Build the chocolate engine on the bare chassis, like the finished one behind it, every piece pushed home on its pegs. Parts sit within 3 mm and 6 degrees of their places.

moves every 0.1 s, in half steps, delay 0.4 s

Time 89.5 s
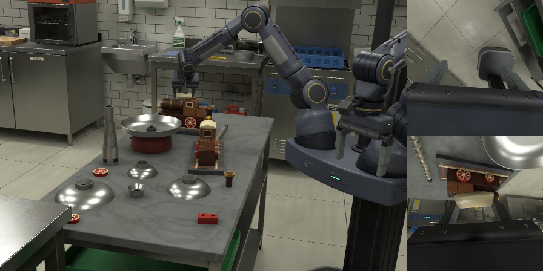C518 R480615734495575566400500492063e545527670 L593600501500600500445500584110e654515543

R519520573500520500500
R511524539500510500500
R505516515
hold
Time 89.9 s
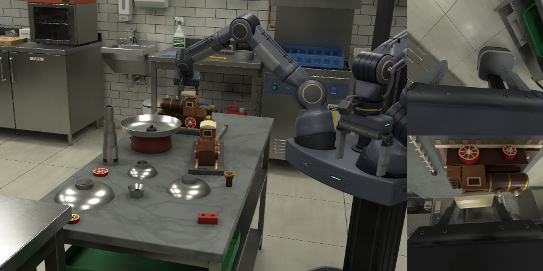C518 R485618759511575565401500516063e537537679 L593600501500600500445500584110e654515543

hold
hold
hold
hold
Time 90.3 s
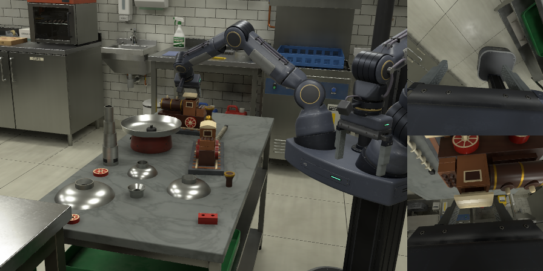C518 R487622767515575564403500523063e533544685 L593600501500600500445500584110e654515543

hold
R503496496
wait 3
R503504501501502502500
R500508500
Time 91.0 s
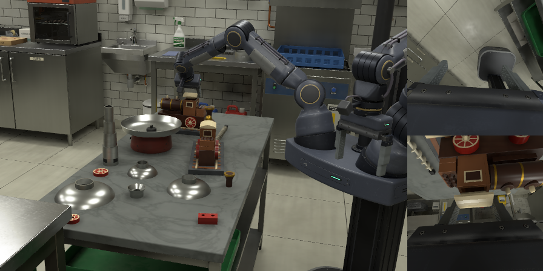C518 R487622766515575564403500523063e533544685 L593600501500600500445500584110e654515543

R502512499500502500500
R502512499
R503512501
R503514501
R503520501
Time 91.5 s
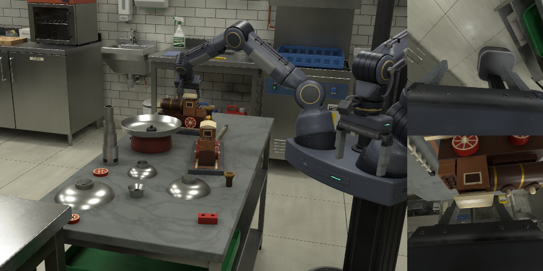C518 R487624766515575565403500524063e533545684 L593600501500600500445500584110e654515543

R503524501
R503520501
hold
R503518501
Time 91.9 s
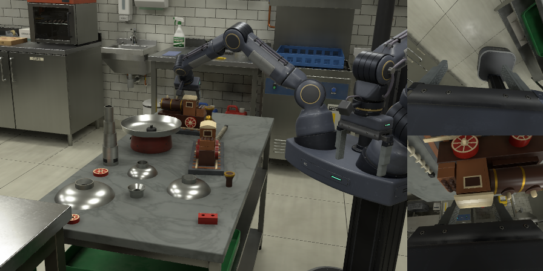C518 R487625767516574565403500524063e532546685 L593600501500600500445500584110e654515543

hold
R503516501
R502506499
R502496499
R502494499
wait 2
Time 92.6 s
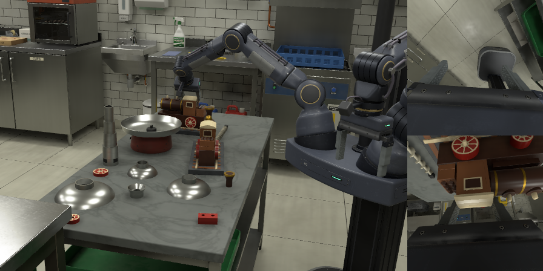C518 R487626767516574565403500524063e531547685 L593600501500600500445500584110e654515543

R502496499498500501514
R502498499
hold
hold
hold
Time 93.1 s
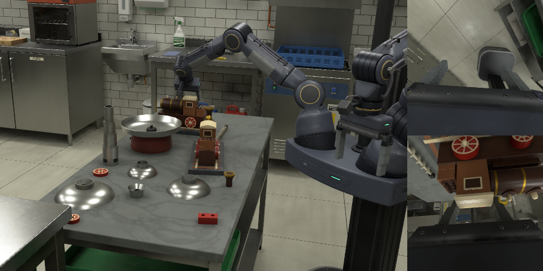C518 R487626767516575565403500524063e532546685 L593599501500600500445500584110e654515543

hold
hold
hold
R504480500 L488510508499496503468
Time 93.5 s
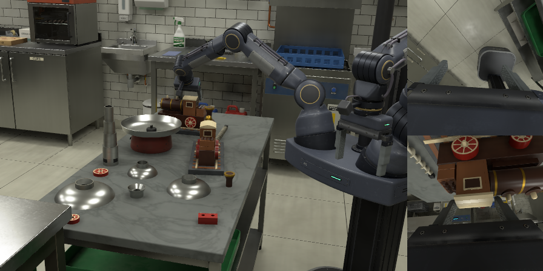C518 R487626767516575564403500524077e532546685 L593600501500600500445500584110e654515543

R504460494 L469520518499490503500
R507450470496504502500 L444536531497482504500
R512450440490510503500 L424548541496474504500
R517452410485516505500 L413556546495470507500
R519458392483520506500 L412556547495472507500
R523462381483520506500 L408556549494472505500
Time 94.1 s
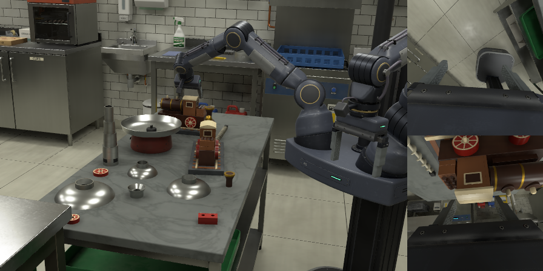C518 R487622766516575564403500524077e533544685 L590602503499600500442500582110e652515542

R522468379481520507500 L410556548494470505500
R523474376481522507500 L409558551493470508500
R522480375481522507500 L408558549492470506500
R521484373481520507500 L406556550494470505500
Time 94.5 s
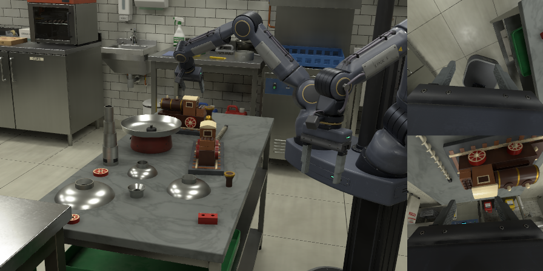C518 R490612748519581555406499534077e541534679 L571613513496600495427500568078e638518540

R522486370480520510500 L408558549494468505500
R522488370483522511500 L410558548491468505500
R521490373483522511500 L410556548491470505500
R519490374483520511500 L411556550493472504500
